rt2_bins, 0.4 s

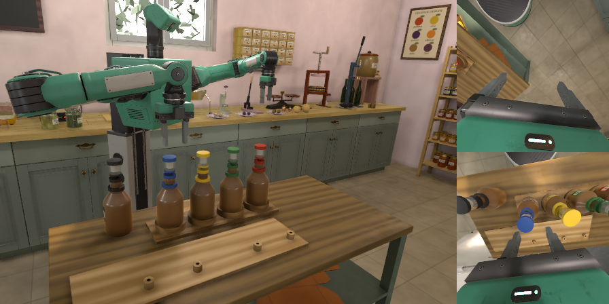R 403 -369 321, 2 -1 -100, 56 83 0, 54. L 461 384 382, 0 0 -100, 0 100 0, 110. Base. Camera 928 -1142 578, -38 87 -30, 91 41 4

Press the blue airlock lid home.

0 167 167 165 128 128 128 0 129 128 128 128 128 128 0 128 128 128
